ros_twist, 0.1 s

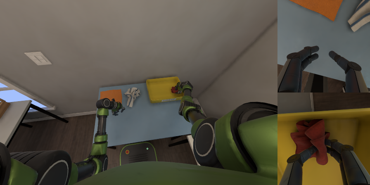R 643 -532 816, 7 -6 -100, -100 -5 -7, 9, tips 0 -19 145, 12 7 146, -12 6 147. L 442 121 911, 0 0 -100, 27 -96 0, 26, tips 0 22 145, 12 -21 146, -12 -21 147. Base. Head -8 56. Camera 104 -10 1705, 55 -8 -83, -14 -99 0

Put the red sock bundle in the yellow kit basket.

right_twist: {linear: {x: -0.011, y: 0.002, z: 0.006}, angular: {x: 0.00, y: 0.00, z: 0.00}}
right_gripper: {position: 0.000}
right_thumb: {thumb_x: 0.000, thumb_y: -0.020, thumb_z: 0.007}
right_index: {index_x: 0.000, index_y: 0.024, index_z: 0.009}
right_middle: {middle_x: 0.000, middle_y: 0.026, middle_z: 0.011}
left_twist: {linear: {x: 0.000, y: 0.000, z: 0.000}, angular: {x: 0.00, y: 0.00, z: 0.00}}
left_gripper: {position: 0.026}
left_thumb: {thumb_x: 0.000, thumb_y: 0.000, thumb_z: 0.000}
left_index: {index_x: 0.000, index_y: 0.000, index_z: 0.000}
left_middle: {middle_x: 0.000, middle_y: 0.000, middle_z: 0.000}
cmd_vel: {linear: {x: 0.000, y: 0.000}, angular: {z: 0.00}}
head: {pan: 0.00, tilt: 0.00}
